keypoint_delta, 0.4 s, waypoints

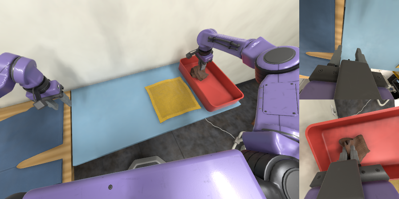R 332 541 583, 24 97 8, 35 -1 -94, 13. L -382 459 260, 0 100 0, 95 0 32, 45. Base. Head -10 58. Camera 1381, 0 85 53, 100 0 0

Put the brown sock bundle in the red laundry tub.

R491522521497500513505500492 L500500500 B500500500
